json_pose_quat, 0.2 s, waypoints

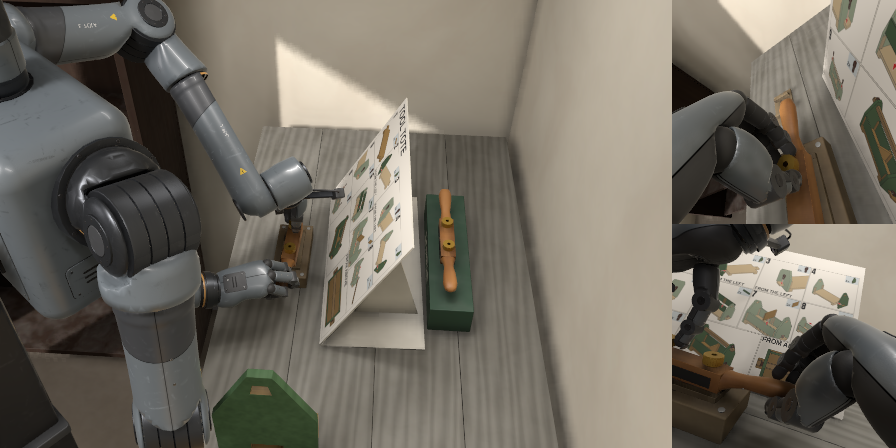R 388 -55 65, 69 -7 -72, 51 -66 55, 21, tips 17 28 124, 25 63 125, 6 66 125, -13 41 65. L 510 33 81, 0 1 -100, -61 -80 -1, 14, tips 18 -31 123, 25 -62 124, 6 -61 124, -13 -40 64. Base. Camera -188 -747 1063, 53 50 -69, 69 -72 0
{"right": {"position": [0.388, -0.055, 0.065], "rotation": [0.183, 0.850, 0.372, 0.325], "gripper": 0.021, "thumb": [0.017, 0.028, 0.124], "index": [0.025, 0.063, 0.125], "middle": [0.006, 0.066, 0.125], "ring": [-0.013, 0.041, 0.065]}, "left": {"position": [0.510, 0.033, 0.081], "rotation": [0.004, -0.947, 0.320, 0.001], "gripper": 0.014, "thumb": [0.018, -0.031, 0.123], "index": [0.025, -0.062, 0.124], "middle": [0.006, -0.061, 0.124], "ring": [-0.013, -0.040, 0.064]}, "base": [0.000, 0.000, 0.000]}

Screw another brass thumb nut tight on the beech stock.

{"right": {"gripper": 0.019, "thumb": [0.017, 0.030, 0.123], "middle": [0.006, 0.065, 0.124], "ring": [-0.013, 0.041, 0.064]}, "left": {"rotation": [0.000, -0.847, 0.532, 0.002], "gripper": 0.000, "thumb": [0.019, -0.048, 0.117], "index": [0.024, -0.053, 0.121], "middle": [0.006, -0.053, 0.120], "ring": [-0.013, -0.040, 0.062]}}
